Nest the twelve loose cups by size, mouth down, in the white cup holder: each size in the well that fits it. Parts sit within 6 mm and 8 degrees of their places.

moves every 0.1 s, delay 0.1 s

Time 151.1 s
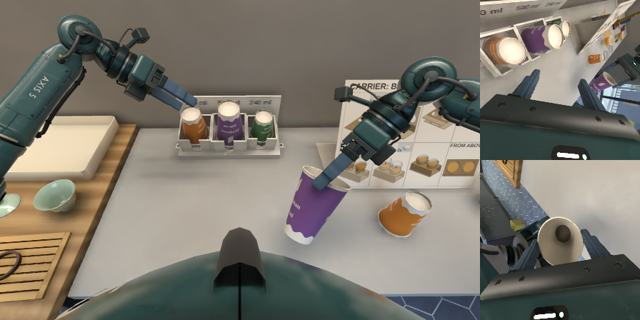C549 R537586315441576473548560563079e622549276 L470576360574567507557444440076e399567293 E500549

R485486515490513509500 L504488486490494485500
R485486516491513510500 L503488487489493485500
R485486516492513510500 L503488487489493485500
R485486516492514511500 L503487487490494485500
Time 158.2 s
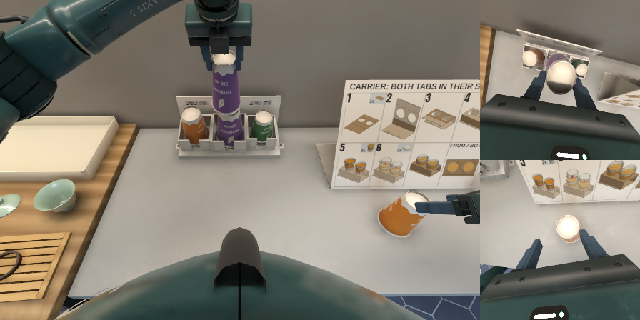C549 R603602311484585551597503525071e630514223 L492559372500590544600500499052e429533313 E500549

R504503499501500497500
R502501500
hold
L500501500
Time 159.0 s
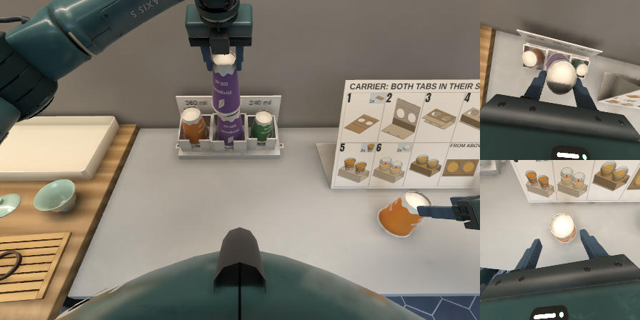C549 R604603310487585551597500526072e630514223 L492559372501590544600500499052e429533313 E500549

R502516510500500500497 L500516502502500499500
R502523513 L500526505502500498500
R499523514500500500497 L500532507
R498520512 L500534508
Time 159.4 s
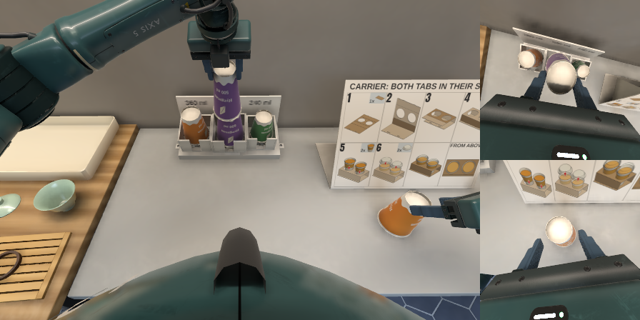C549 R604610314486585551597500526066e632520227 L492567373502589546600498499052e427537313 E500549

R498517510500501500497 L500535509
R498511507 L500534509
R499505503500500500497 L500532508
L500528508501500500500
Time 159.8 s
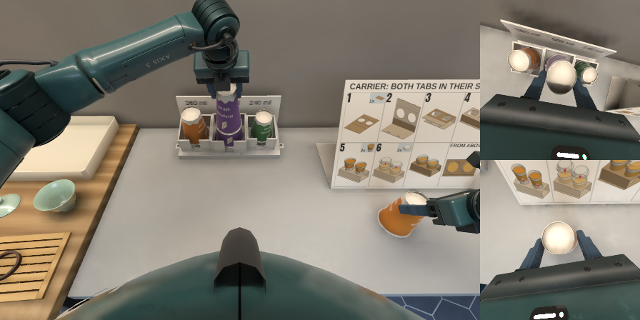C549 R603616318487585551597500525060e634527232 L492581377502589546600498499052e428544313 E500549

R500500500500500500497 L500525508500500500509
L499523509500500500509
L499520507500500500509
L499517505500500500509
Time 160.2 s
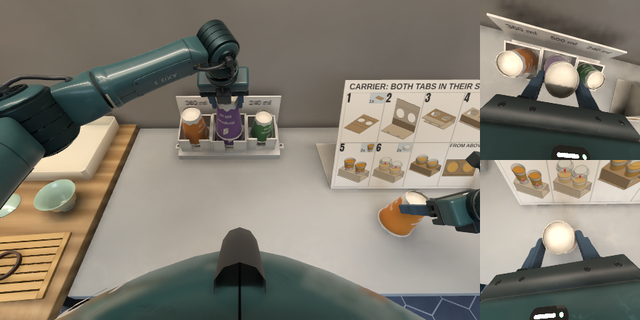C549 R603616318487585551597500525058e634528232 L492590380503589546600498499059e429549313 E500549

L500515504500500500509
L500509503500500500509
L500505502499500500509
R500500500500500500497 L500502501500500500517
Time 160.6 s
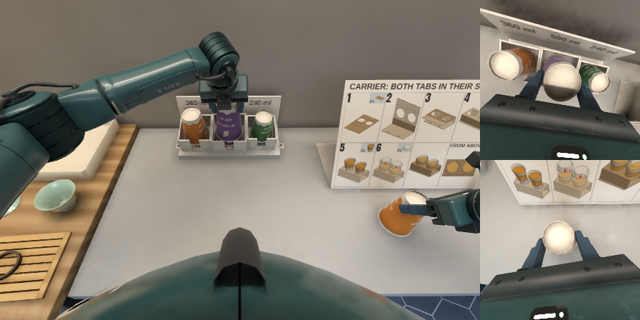C549 R603616318487585551597500525057e634528232 L492595381502589546600498499062e429551312 E500549

R500500500500500500496
R500500500500500500509
R500500500500500500497
hold
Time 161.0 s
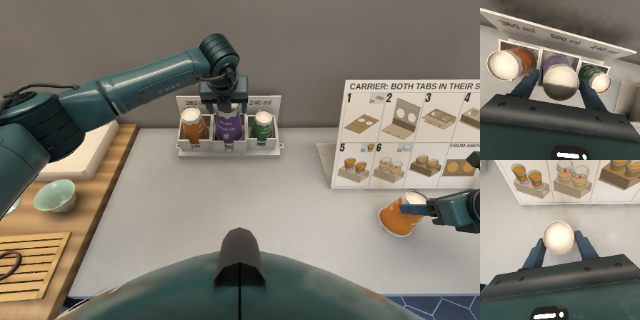C549 R603616318487585551597500525056e634527232 L492595381502589546600498499079e429551312 E500549

hold
R500500500500500500496
R500500500500500500509
R500500500500500500497
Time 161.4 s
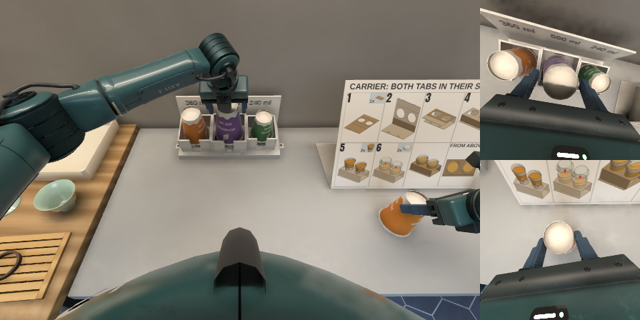C549 R603616318487585551597500525054e634527232 L492595381503589546600498499079e429551312 E500549

R500500500500500500509
hold
hold
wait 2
R500497500 L500487496
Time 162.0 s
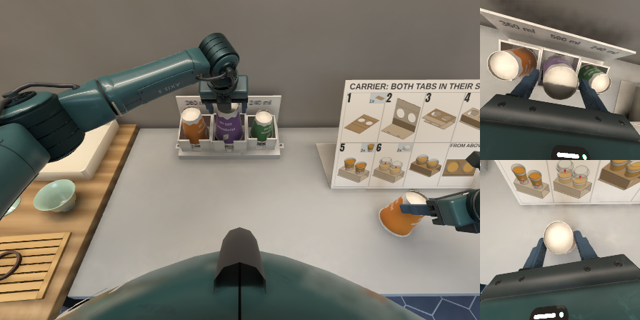C549 R603616318487585551597500525054e634527232 L492595381503589546600498499079e429551312 E500549

R499492500 L497474491499500500500
R498481500 L485470483
R496472501 L471477474498500500500
R487463505501499500500 L461482469497500500500
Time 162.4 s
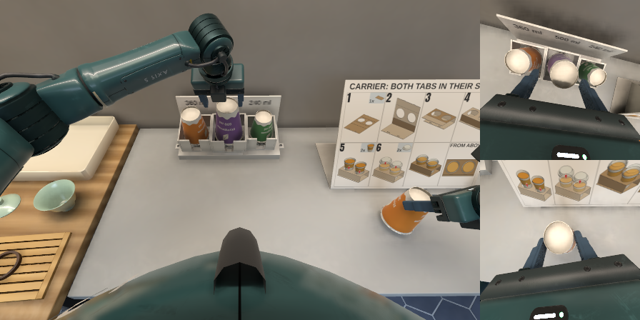C549 R602609318487585551597500525054e633524230 L485584374503589545600498499079e421547311 E500549

R478459509502499500500 L458485467496500501500
R469461512502500500500 L458487466496500501500
R463464513502500500500 L457488466496500501500
R459468515502500500500 L457489466496500501500
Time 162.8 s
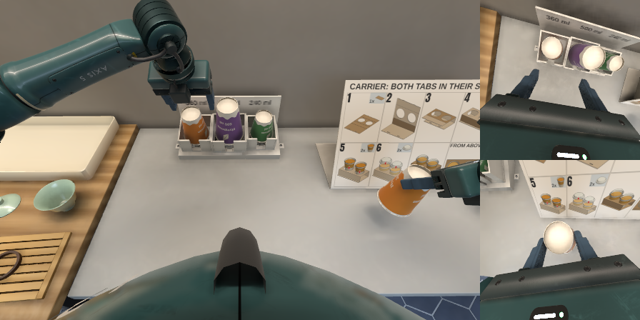C549 R592594322486583553597500525054e633524229 L470579362502591542600498499079e407546305 E500549

R458471516502499500500 L457489467496500501500
R457474517503499500500 L457489467496500500500
R456475518503500500500 L456490466496500500500
R454476518e486544561 L456490466496499501500
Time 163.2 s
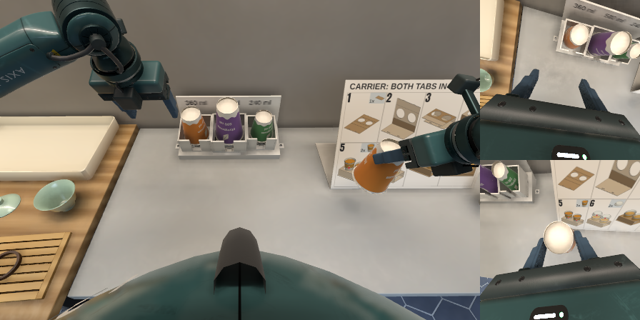C549 R574582329486581556597499526054e634537242 L452574348502593537600499499079e390544294 E500549

R454478518502500499500 L457490466496500501500
R454480519503500499500 L458490467496500500500
R453482518503500500500 L459491469496500500500
R452483518 L466492474496500501500
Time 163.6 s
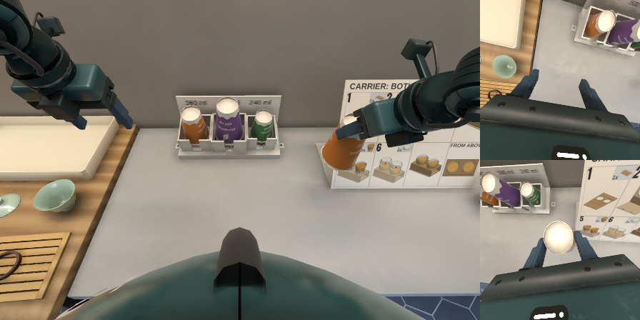C549 R554573337486580559597498526054e626553268 L434569334501594533600499500079e376541277 E500549

R451484519502500500500 L475494480497500501500
R451485520503500500500 L486497489
R451486520503499500500
R451487520503499500500
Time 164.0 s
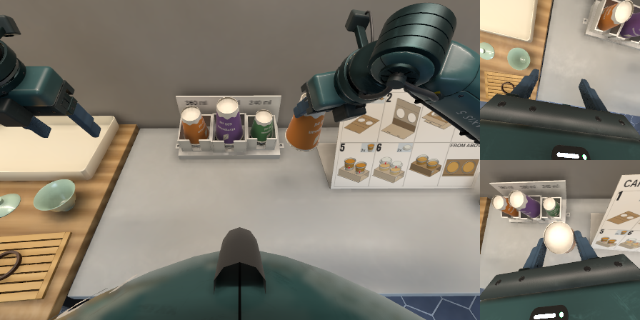C549 R533566346487578561597497525054e608557292 L425567327500595530600500500079e370539265 E500549

R450488520503500501500
R450489519
R450490519502500500500
R450493520503499500500
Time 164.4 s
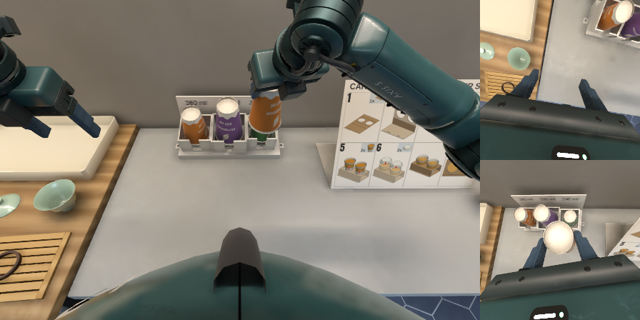C549 R512561354487576563597496525054e588554306 L425567327500595530600500500079e370539265 E500549

R449495521503499501500
R449497521503500501500
R450499521
R450504522502499501500
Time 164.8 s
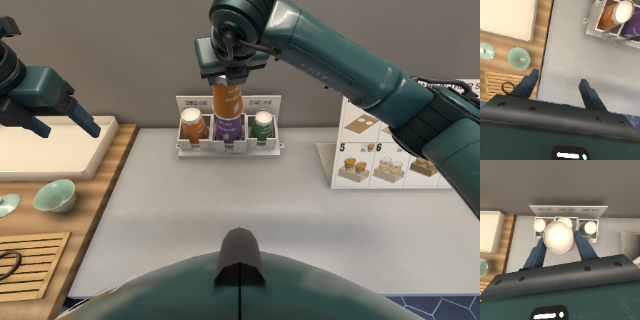C549 R488559364487574566597494525054e563549313 L425567327500595530600500500079e370539265 E500549

R451508522503499501500
R456516521
R462522519503500501500
R475525515e480501497
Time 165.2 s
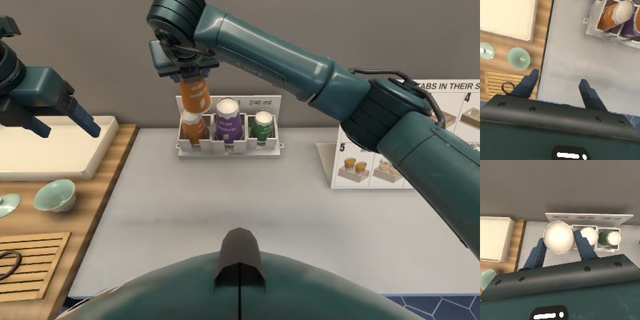C549 R471564372487572568596494525054e549547313 L425567327500595530600500500079e370539265 E500549

R487524509e492499499 L500500500
R496516505501499501500
R499509502
R500503501500500500500
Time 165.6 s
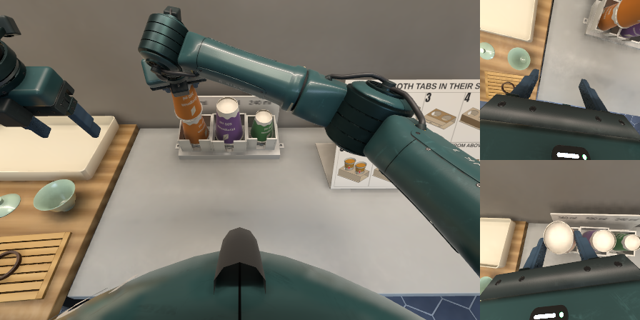C549 R465572375486570570596494526054e543547312 L425567327500595530600500500079e370539265 E500549

hold
R500500500
hold
R501502501
R503509505
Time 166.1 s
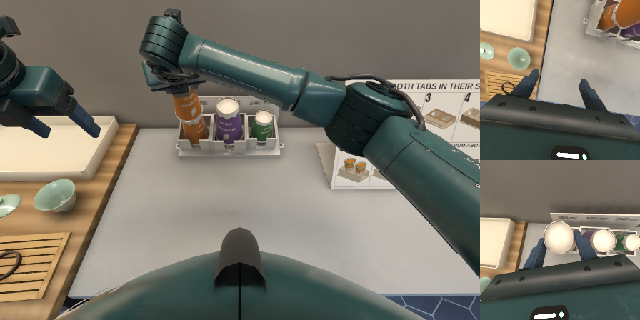C549 R465572375486570570596494526054e543548312 L425567327500595530600500500079e370539265 E500549

R505518509501499500500
R505526510
R502532509
R500534508e499509498
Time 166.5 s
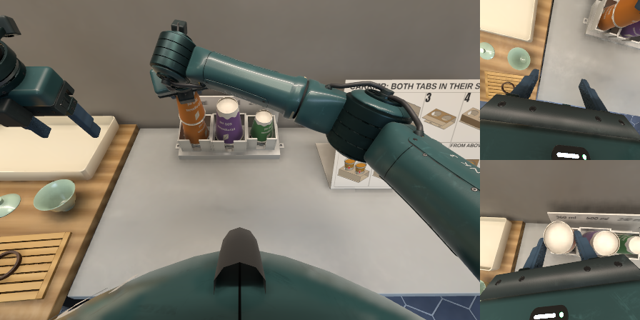C549 R467579378485570570596493527054e544551312 L425567327500595530600500500079e370539265 E500549

R499533508e498503499
R500527509
R500522508 L500500500
R500518506
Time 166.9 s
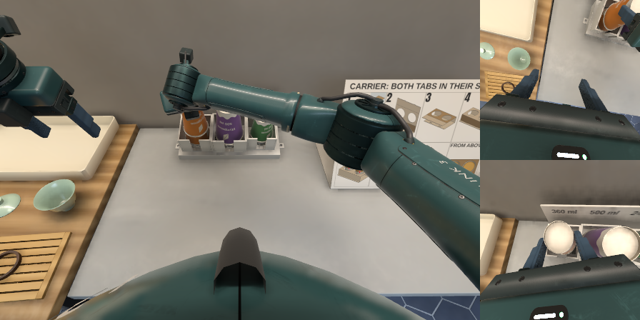C549 R467593382485569571596493527055e543555311 L425567327500595530600500500079e370539265 E500549

R501518505500500500509
R500516504499501500509
R500512504499501500509
R500507503500500500509
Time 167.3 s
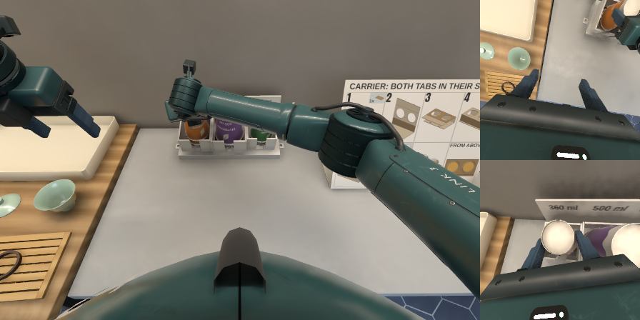C549 R467599384485569571596493526059e541557310 L425567327500595530600500500079e370539265 E500549

R500504502500499500517
hold
hold
R500499499
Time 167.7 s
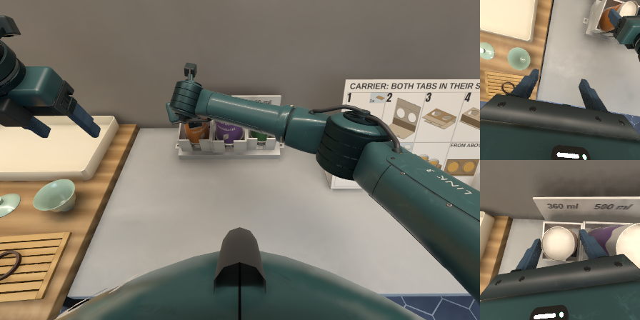C549 R467601385485570570596493527076e541557310 L425567327500595530600500500079e370539265 E500549

hold
hold
R500497500
R500486497
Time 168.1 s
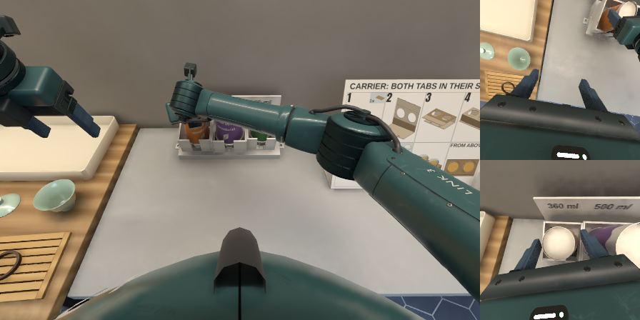C549 R467601384485570570596493527076e541557310 L425567327500595530600500500079e370539265 E500549

R501473492
R506462486498502500500
R512457480495504500500
R517456476493505499500
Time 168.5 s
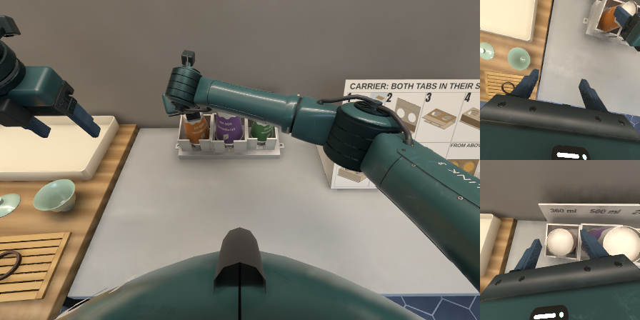C549 R468591381486570570596494526076e544553311 L425567327500595530600500500079e370539265 E500549

R519457474492506499500
R520458474491506499500
R520461475490506499500
R516469479492505499500
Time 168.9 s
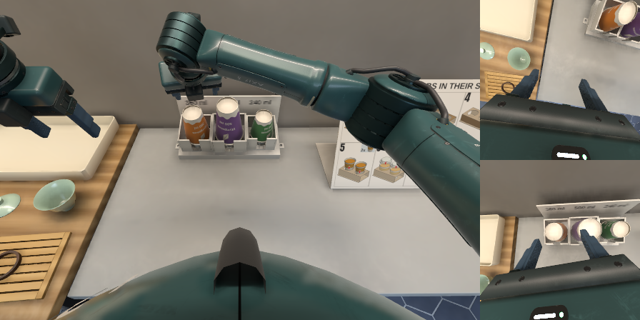C549 R475572371491577563598496518076e550544314 L425567327500595530600500500079e370539265 E500549

R512477485494504500500
R507487491496503500500
R503494496
R500498498
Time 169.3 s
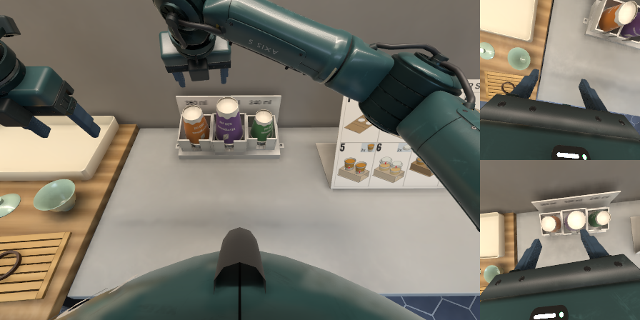C549 R481562364495583556599497512076e553539314 L425567327500595530600500500079e370539265 E500549

hold
R500500500
hold
hold
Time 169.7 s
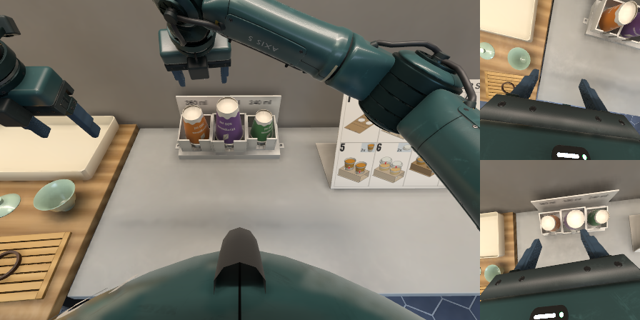C549 R481561363495583556599497512076e553539314 L425567327500595530600500500079e370539265 E500549

hold
hold
hold
hold
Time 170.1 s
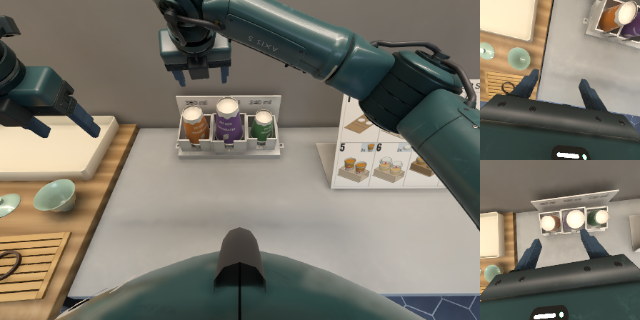C549 R481561363495583556599497512076e553539314 L425567327500595530600500500079e370539265 E500549

hold
hold
hold
hold
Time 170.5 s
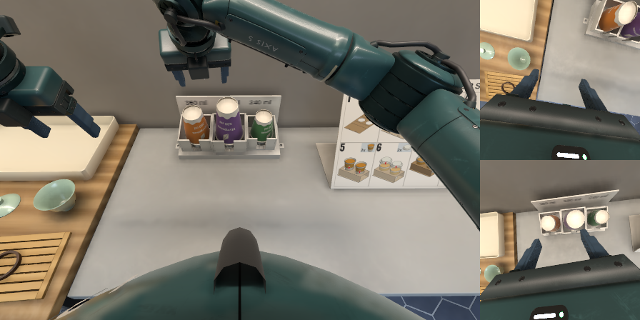C549 R481561363495583556599497512076e553539314 L425567327500595530600500500079e370539265 E500549

done
